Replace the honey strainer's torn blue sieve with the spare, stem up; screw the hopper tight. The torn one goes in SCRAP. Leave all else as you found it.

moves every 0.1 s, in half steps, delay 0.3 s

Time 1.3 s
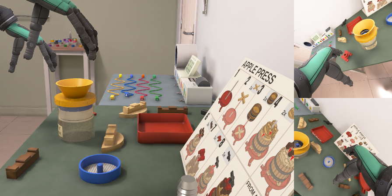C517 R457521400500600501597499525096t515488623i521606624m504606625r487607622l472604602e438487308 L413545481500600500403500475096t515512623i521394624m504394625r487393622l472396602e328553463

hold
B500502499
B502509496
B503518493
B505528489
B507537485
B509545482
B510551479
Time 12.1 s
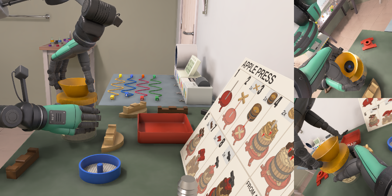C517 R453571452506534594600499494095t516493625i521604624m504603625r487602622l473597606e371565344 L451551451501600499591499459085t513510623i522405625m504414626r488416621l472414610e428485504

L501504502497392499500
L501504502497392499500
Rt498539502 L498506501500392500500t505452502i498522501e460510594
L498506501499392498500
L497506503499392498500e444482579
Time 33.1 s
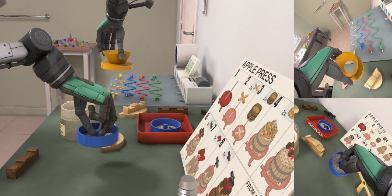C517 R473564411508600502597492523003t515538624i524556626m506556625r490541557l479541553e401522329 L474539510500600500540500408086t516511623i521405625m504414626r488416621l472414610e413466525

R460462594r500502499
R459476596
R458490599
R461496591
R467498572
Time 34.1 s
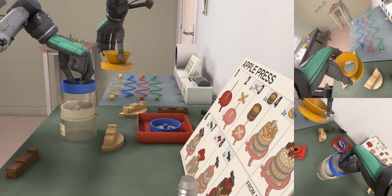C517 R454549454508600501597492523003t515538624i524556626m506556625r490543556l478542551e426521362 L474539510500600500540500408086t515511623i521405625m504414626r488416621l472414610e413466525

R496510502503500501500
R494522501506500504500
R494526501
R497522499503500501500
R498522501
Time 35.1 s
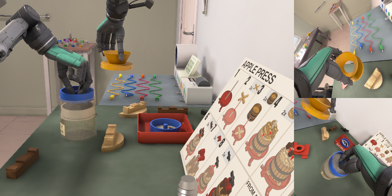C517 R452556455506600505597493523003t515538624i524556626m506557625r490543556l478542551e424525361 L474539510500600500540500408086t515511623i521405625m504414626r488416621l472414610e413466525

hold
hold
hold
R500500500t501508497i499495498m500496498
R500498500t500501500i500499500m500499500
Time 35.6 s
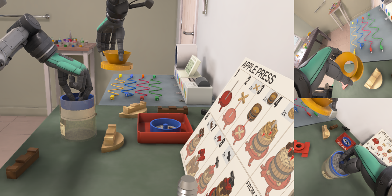C517 R452561454507600505597492523003t515538624i524556626m506556625r490543556l478542551e423528360 L474539510500600500540500408086t515511623i521405625m504414626r488416621l472414610e413466525

Rt500499500i500501500m500501500
R500494500t500499500i500502500m500502500
R500486500t500499500i500503500m500502500
R499474498503500501500t500498500i500503500m500503500
R500462491512504501500t500494500i500508500m500507500r500498503l500499503
R500456480521512503500i499506500m500506500r500499503
R499466470534516506500m500503500r500498506l501498506
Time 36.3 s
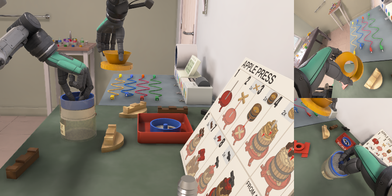C517 R453559454507600505597492523008t515535624i524558626m506559625r490543556l478542551e424527361 L474539510500600500540500408086t515511623i521405625m504414626r488416621l472414610e413466525

R500480462542520509500l500499503
R499490461544522510500
R498492461546522509500r500500502l500500502
R499492465544520508500r500500502
R499494470537518509500r500500502
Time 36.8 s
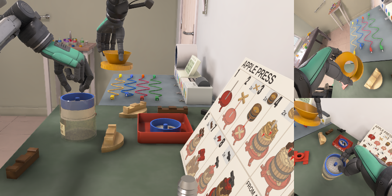C517 R453551450504596526599493511020t515529624i524565626m506565625r490541562l478540556e418528350 L474539510500600500540499408086t515511623i521405625m504414626r488416621l472414610e413466525

R500496480523512507500r500500502l501500502
hold
Lt500458503
Rr500499501
hold
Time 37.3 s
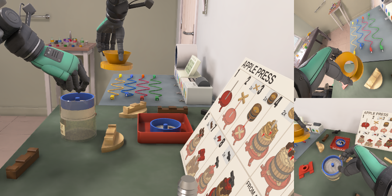C517 R452549443504582557600500494021t515529624i523565626m506565625r490541565l478540558e405532336 L474539510500600500540499408086t515511623i521405625m504414626r488416621l472414610e413466525

hold
Rt500498500i500503500m500501500
Rt500483502i501520500m500512501r500500504l500499501
Rt497461499i500544494m500532499r498510529l501500517
Rt500445487i498551487m498552490r496544547l497519540
Rt499455483i497540484m498547486r494581535l492561539
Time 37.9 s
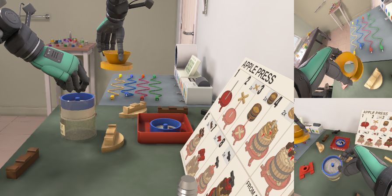C517 R452549443504582557600500493021t515529624i523566626m506565625r490540566l479540559e405532336 L474539510500600500540500408086t514511623i522405625m504414626r488416621l472414610e413466525

Rt499472483i498523486m498533484r497573511l490580509
Rt501488490i499511492r502542493l494561487
Rr503517492l499527483
Rr502510494l500509491
R500508504508500498500t501504504i500495504m500495504r501499503l502498502
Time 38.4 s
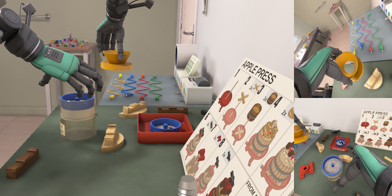C517 R453549443504582557600500493096t513469611i522625611m505624613r485611614l471594604e405532336 L474539510500600500540500408086t514511623i522405625m504414626r488416621l472414610e413466525

R500526513521500497500m500495504r500497504l501499502
R501544522534500497500t500504504i500495504m500495504r500496504
R502556528543500498500t500505504i500496504m500496504r500494504l501497503
R501556526541500499500i500496504m500496504r500494504l501496504
R499546522534500497500t500503502i500495504m500496504r500494504l501496504
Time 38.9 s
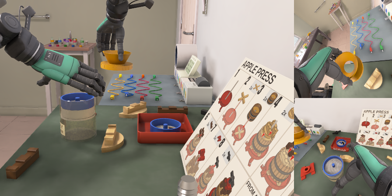C517 R453551444504578562600500493096t515467610i521626610m504626612r488625609l471620590e403534335 L474539510500600500540499408086t514511623i522405625m504414626r488416621l472414610e413466525

R500536520528502498500t500503502i500493505m500495504r500495503l500496504e461546507
R498532521525500497500i500493504m500494503r500496503l500495504e440578528
R499534518525500497500t500503502i500494504m500494504r500496503l500495504e419598544
R500538515528502498500t500503502i500494503m500495503r500496503l500495504e415590550
R502534514526502499500t500504502i500495503m500496503r500495503l500495504e433562542
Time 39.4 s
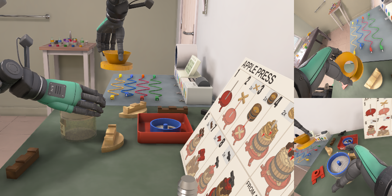C517 R453562451505555583600500494096t515472614i521619617m504620617r488618615l472615594e392545334 L474539510500600500540499408086t514511623i522405625m504414626r488416621l472414610e413466525

R501528513519502498500t500505502i500495503m500495503r500495503e455538532 Lt502458503i498526500
R500516509511500499500t500505503i500496503m500495503r500495503l500494504e476522520 L494500483
R498508505504500500500t500504503i500496502m500495503r500495502l500494503e489510510 L483500459
R500502500t500499499i500499500m500495502r500494501 L473498437
Rm500494501r500495500l500499501 L469498428
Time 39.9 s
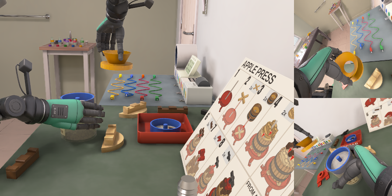C517 R454570455506536593600500493096t515479618i521610622m504612623r488611620l472607600e375564344 L474539510500600500540499408086t515511623i521405625m504414626r488416621l472414610e413466525

Rm500495500r500495500l500502499 L468500427
Rt499499500m500496500r500495500 L468500427
Rt499499500m500495500r500495500 L469498428
Rm500495500r500495500 L469500428e507492462
Rm500495500r500495500 L469500428e507492457
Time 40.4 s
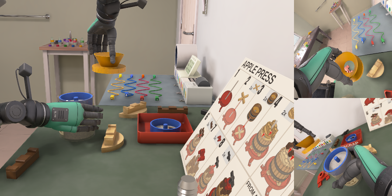C517 R454571456506535594600500493096t516479618i522607624m504603625r488602621l472602603e374565345 L467539495500600500540500408086t515511623i521406625m504414626r488416621l472414610e414465520

Rm500495500r500495500 L470498426e507494457
Rm500495500r500495500 L470500426e508496459
Rm499500500r499500500 L471504428e506494451
Rt501518506i499490503m500497500l500496502 L473508437e499488445
Rt501534507i499482504m500492500r500499500l501493504 L478508448e492484444
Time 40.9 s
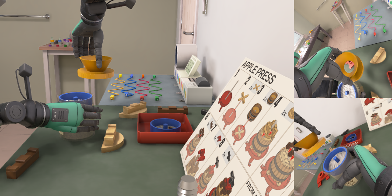C517 R454571456506535594600500493096t514478617i521605624m504596625r488595621l472603603e374565345 L459539476500600500540500408086t515511623i521406625m504414626r488416621l472414610e416463510

Rt501543505i499476504m500487499r501494501 L487506466e490486460
Rm500485499r501492501 L495502485
Rt500538503i500478503m500482499r501489501l500497501
Rr500490501l500498501
Li499524501
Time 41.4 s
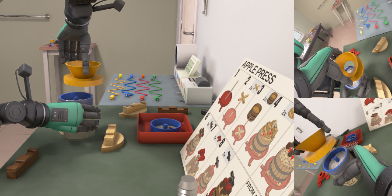C517 R453571456506535594600500493096t515487621i521600626m504596625r487596621l472598606e374565345 L453541461500600500540500408086t515511623i521406625m504414626r488416621l472414610e416460497

hold
L498500496499500498500
Rt499537502i500479503 L491502486e492490484
L486506475499500498500e486484469
L484510470498500496500e484484461
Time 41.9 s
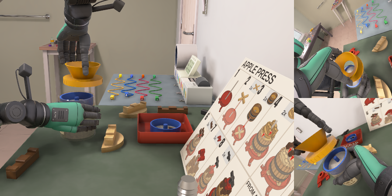C517 R454571456506535594600500493096t515487622i521599626m504596626r487595622l473595607e374565345 L453541461500600500540500408086t515511623i521405625m504414626r488416621l472414610e415460497

Rt497535501r501491501 L485516472e485488463
L491518480497500499500e490494469
L494522487e496498478
L497522495e500502487
Rt496534501 L497522499e502504490
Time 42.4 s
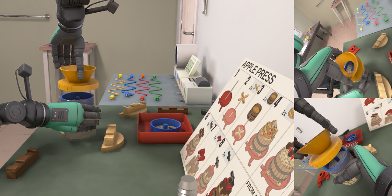C517 R453571456506535594600500493096t516488623i521601625m504597626r487597622l473595607e374565345 L450543455502600499540498409086t515511623i521405625m504414626r488416621l472414610e413457490

L498522501
L500518500
Rt495533501 L500512500
L500508500
hold
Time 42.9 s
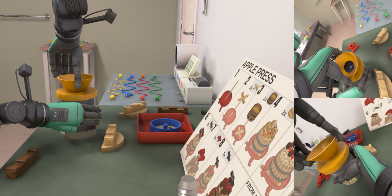C517 R454571456506535594600500493096t515489623i521602625m504598626r488597622l473595607e374565345 L449549454502600498540497409086t515511623i521405625m504414626r488416621l472414610e413458486

hold
L498506501499516498500e504502509
Rt495532502i500475504m500479499 L498508501500534500500e510508526
L498510501498556501500e520518548
L498510501499572503500e523522560
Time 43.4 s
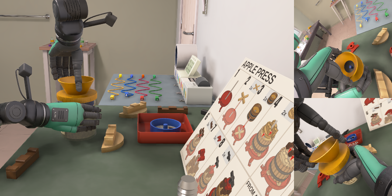C517 R454571456506535594600500493096t515489623i521602625m504598626r488598622l473595607e374565345 L449551454502600498540498408086t515511623i521405625m504414626r488416621l472414610e413459486

Rt494531502 L500510500499592503500e521524570
L500512500499606503500e520532586
L500512500499614503500e507524587
L501510497499616503500e489508582
L501512497500616504500e478500581
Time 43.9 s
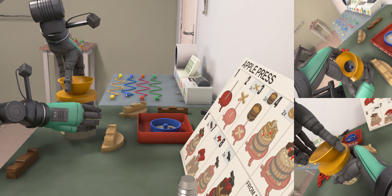C517 R453571456506534594600500493096t514488623i521603625m504598626r488597622l473595607e374564345 L450551455501600498481498402086t515510624i521405625m504414626r488416621l472414610e417462498

L500512496500616504500t500459503i500527501e472506588
L497512495500616504500e467514595
Rt496531502i501474504 L497512495499616503500e464526598
L496514495500616504500e463536596
L495514494500614504500e465540582
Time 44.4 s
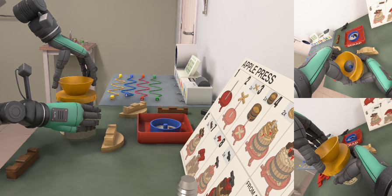C517 R453571455506534594600501493096t513488622i521602625m504598626r488597622l473595607e374564345 L451550455498600498407498464086t512509624i520404625m504413626r488416621l472414610e413464520

L493514494500602504500t506459503e472536559
L493514494500590504500
Rt498531502 L493514494502582504500t509459503
L493516494502580504500e512562525
L492516493503580505500t510459503i499526501e524588524
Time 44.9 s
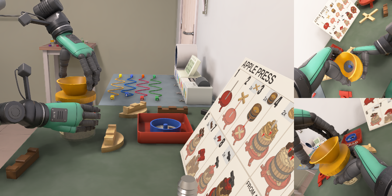C517 R453571455506534594600501494096t513488622i521602625m504597626r488597622l473595607e374564345 L452550455499600500416499554086t509510623i521404625m504413626r488416621l472414610e404471542

L493516494503584505500t506451502i500524501m501517497e532604516
L493518494504592505500e541594492
L493518494504602505500e549566468
L492516493504610505500e556544450
L490516493504612505500e560530435
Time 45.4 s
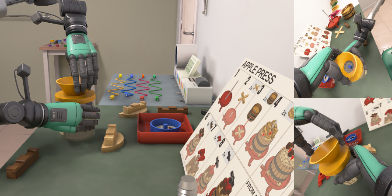C517 R453571455506534594600500494096t514488622i521602625m504598626r488597622l473595607e373564344 L452550454500600501472499596086t510510623i520405625m504414626r488416621l472414610e406487549

L491516495503602503500e556520430
L494516496505588502500
Rt499532502 L494516496504568500500
L494514496504554500500
L495514498504548500500
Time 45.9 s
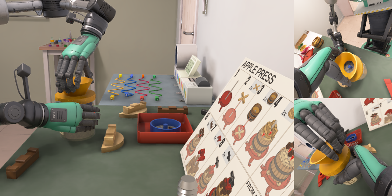C517 R453571455506534594600500494096t514488622i521602626m504597626r488597622l473595607e373564345 L452550453501600500558499581086t510511623i522406625m504414626r488416621l472414610e418498538

L495514498504546500500e519500460
L495514498502546499500e516498464
L496514500502546499500e515490462
L496514500504544498500e513492465
L497512499504544498500e513496465
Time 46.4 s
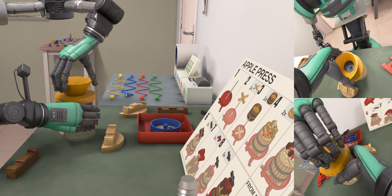C517 R453571455506534594600500494096t514488622i522602626m504597626r488597622l473595607e373564345 L451550453501600501588499547086t512511623i522406625m505414626r488416621l472414610e424500527

L497512499502546499500e510500469
L497512499502546499500e511500466
L496512500502546499500
L496512500501544497500
L497512499501544497500e504490476
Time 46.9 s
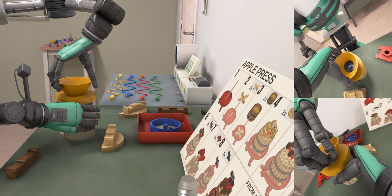C517 R453571455506534594600500494096t514488622i522602626m504597626r488597622l473595607e374565345 L451551453501600500600499509086t514511623i522406625m505414626r488416621l472414610e428498519

L497512499502546499500e503476472
L498510501502546499500e500462471
L498510501499546498500e501468473
L498510501499546498500t499451501e500480480
L498510501500546500500e497480484
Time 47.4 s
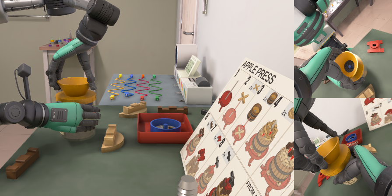C517 R453571455506534594600500494096t514488622i522602625m504597626r488597622l473595607e374564345 L450551453502600500596498471085t515510623i522405625m505414626r488416621l472414610e429495512

L499510503500546500500t493452501i500525501e498478481
R500500500500500500500 L500500500500498500500t487452501i502525501m501516497e502504499
R500500500 Lt480452500m502515497e502512508
Lt480452500i504525501
hold
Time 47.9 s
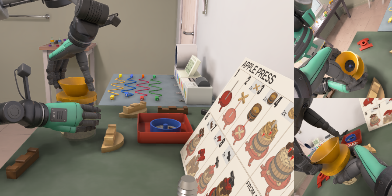C517 R453571456509535593600500491096t516488623i521602625m504598626r488597622l473595607e372566346 L450551453502600499580498440084t527510624i517404625m503416626r488416621l472414610e429488506

hold
R500500500500500500500e500500500
R500500500e502498499 Lt485453499m502518496
Ri499476503m500480499e510494493
Re518490487
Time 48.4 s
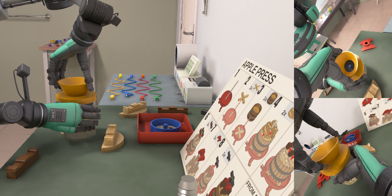C517 R453571455509534594600500490096t515488623i522602625m504598626r488597622l473595607e371566347 L450551453502600499587498450085t517509624i521404625m504414626r488416621l472414610e429490507

Re518490487
Rt499516502i500490502m500489500r500494501e520488486 L499500498499504498500t493477503i501513502m501509499
Rt500499500i500501500m500499500r500499500e520488486 L499500498499498498500t501500500i500500501m500501500
Ri500502500m500501500r500501500l500501500e519488484 L499500498499496498500t500501499i500499500m500499500r500499500l500499500
Rt500498499i500501500r500501500l500502499e518488487 Lt500501499i499500500m500498500r500498500l500498500
Rt500499500i500499500m500501500r500502500l500503499e513492490 Lt499500499i499500500m500498500r500497500
